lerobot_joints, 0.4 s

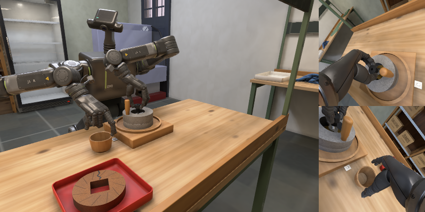R joints 73 81 -54 129 79 -65 22, 429 -281 81, 0 0 -100, 89 46 0, 96, tips 15 -11 123, 24 105 125, 6 106 126, -10 41 66, -21 39 60. L joints 122 -8 -95 96 89 -110 141, 405 -83 129, 0 1 -100, -75 -66 -1, 23, tips 15 -27 124, 24 -64 125, 6 -66 125, -10 -43 56, -22 -42 51. Torso joints 178. Base. Camera 1059 -586 394, -68 66 -31, 70 72 1
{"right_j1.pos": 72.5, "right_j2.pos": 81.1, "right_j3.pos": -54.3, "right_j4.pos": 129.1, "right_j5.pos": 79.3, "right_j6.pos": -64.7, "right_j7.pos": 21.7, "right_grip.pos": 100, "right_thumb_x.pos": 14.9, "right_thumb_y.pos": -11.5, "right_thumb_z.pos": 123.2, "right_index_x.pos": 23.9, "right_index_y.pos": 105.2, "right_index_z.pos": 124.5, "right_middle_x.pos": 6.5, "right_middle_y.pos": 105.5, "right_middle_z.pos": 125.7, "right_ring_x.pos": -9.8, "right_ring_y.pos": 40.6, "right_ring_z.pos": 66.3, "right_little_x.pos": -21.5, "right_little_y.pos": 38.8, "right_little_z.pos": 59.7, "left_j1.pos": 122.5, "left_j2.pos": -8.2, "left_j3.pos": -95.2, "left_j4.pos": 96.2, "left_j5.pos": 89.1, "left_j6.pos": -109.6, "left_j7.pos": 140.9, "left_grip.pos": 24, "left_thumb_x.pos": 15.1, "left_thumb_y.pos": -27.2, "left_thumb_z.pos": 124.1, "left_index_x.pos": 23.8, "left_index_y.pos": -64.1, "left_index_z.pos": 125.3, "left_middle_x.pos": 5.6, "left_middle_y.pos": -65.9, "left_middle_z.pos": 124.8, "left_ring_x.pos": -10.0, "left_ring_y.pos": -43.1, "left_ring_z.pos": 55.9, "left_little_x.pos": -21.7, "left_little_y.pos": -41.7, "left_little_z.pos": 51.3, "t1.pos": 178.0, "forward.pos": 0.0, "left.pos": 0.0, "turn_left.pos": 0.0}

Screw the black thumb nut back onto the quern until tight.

{"right_j1.pos": 72.5, "right_j2.pos": 81.1, "right_j3.pos": -54.3, "right_j4.pos": 129.1, "right_j5.pos": 79.3, "right_j6.pos": -64.7, "right_j7.pos": 21.7, "right_grip.pos": 100, "right_thumb_x.pos": 14.9, "right_thumb_y.pos": -11.7, "right_thumb_z.pos": 123.5, "right_index_x.pos": 23.9, "right_index_y.pos": 104.7, "right_index_z.pos": 125.0, "right_middle_x.pos": 6.4, "right_middle_y.pos": 105.7, "right_middle_z.pos": 125.7, "right_ring_x.pos": -9.9, "right_ring_y.pos": 40.7, "right_ring_z.pos": 66.3, "right_little_x.pos": -21.3, "right_little_y.pos": 38.7, "right_little_z.pos": 59.7, "left_j1.pos": 121.6, "left_j2.pos": -8.4, "left_j3.pos": -95.9, "left_j4.pos": 96.4, "left_j5.pos": 88.4, "left_j6.pos": -109.0, "left_j7.pos": 141.5, "left_grip.pos": 8, "left_thumb_x.pos": 16.2, "left_thumb_y.pos": -41.9, "left_thumb_z.pos": 120.1, "left_index_x.pos": 22.4, "left_index_y.pos": -56.0, "left_index_z.pos": 122.6, "left_middle_x.pos": 5.9, "left_middle_y.pos": -59.4, "left_middle_z.pos": 122.7, "left_ring_x.pos": -10.3, "left_ring_y.pos": -42.6, "left_ring_z.pos": 56.1, "left_little_x.pos": -21.2, "left_little_y.pos": -41.3, "left_little_z.pos": 51.7, "t1.pos": 178.0, "forward.pos": -0.1, "left.pos": 0.2, "turn_left.pos": 0.0}
